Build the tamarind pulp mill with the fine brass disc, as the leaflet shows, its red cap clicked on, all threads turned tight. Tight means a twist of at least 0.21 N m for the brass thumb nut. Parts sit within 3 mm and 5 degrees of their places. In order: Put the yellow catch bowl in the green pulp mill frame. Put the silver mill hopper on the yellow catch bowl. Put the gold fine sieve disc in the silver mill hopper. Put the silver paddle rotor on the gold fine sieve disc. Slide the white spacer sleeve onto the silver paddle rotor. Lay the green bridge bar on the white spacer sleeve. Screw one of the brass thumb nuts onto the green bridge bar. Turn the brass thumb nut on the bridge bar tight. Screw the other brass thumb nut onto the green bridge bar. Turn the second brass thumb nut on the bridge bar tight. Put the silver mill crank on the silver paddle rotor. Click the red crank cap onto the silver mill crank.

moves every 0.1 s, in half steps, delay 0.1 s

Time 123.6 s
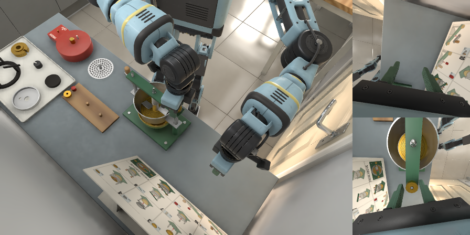C565 R507669336500600499539500592040e458608395 L540685297499600501435500424059e591627356

R500500500500408500500
R500500500501400502500
R502500499501398502500
R503500501500398500500
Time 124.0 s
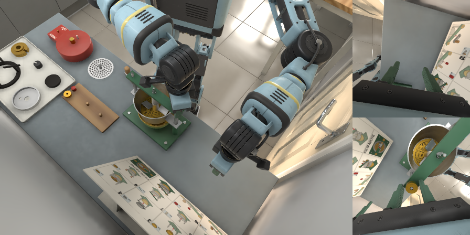C565 R507669336500600500471500596040e458609395 L540685297499600501435500424059e591627356

R500500500500398500500
R499500498500398500500
R500500500500398500500
R500500500500398500500
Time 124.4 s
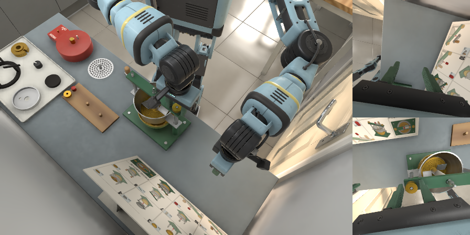C565 R508669336501600500412501547040e458610395 L540685297499600501435500424059e591627356

R500500500499398503500
R500500500499398503500
R501500502500398500500
R500500500500398500500
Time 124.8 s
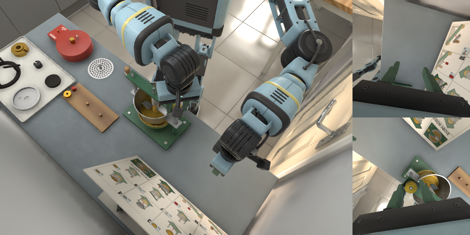C565 R508669336500600500404500472040e458610395 L540685297499600501435500424059e591627356

R500500500500398500500
R500500500501398502500
R500500500501398502500
R500500500500398500500
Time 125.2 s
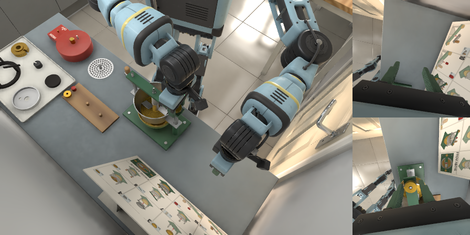C565 R507669336500600500451500413040e458611395 L540685297499600501435500424059e591627356

R500500500500398500500
R500500500500398500500
R500500500500398500500
R500500500501398502500
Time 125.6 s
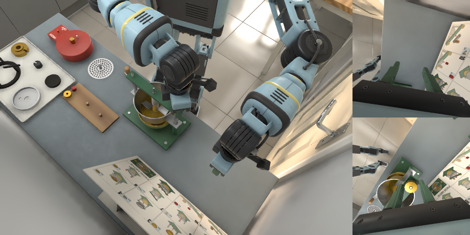C565 R508669336501600500527499404040e458612395 L540685297499600501435500424059e591627356

R500500500501402502500
R500500500500418500500
R500500500500438500500
R500500500500466500500
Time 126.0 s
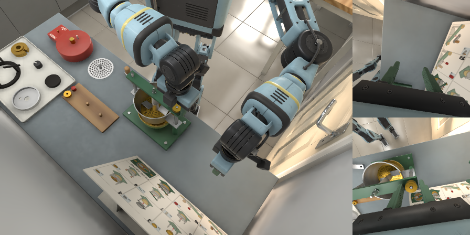C565 R508669336501600500581499441040e458612395 L540685297499600501435500424059e591627356

R500502500
hold
hold
R500500500500500500460
